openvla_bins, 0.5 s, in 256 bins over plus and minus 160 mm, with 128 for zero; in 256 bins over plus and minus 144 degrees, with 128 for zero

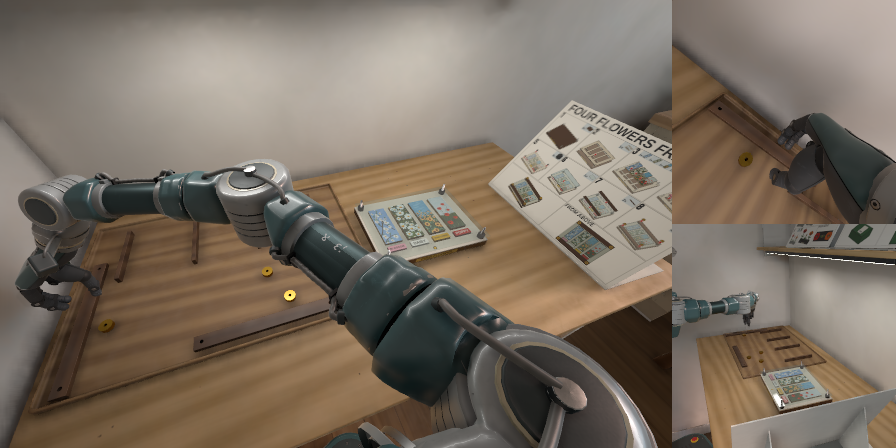R -504 142 520, 5 69 73, -92 31 -24, 38, tips 15 20 124, 23 74 125, 6 74 125, -10 40 66, -21 39 60. Base. Head -38 46. Camera 562, 0 -69 -72

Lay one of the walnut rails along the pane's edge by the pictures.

106 153 141 127 129 131 105 128 128 128 128 128 128 128 128 128 128 128 128 128 128 128 128 128 128 128 128
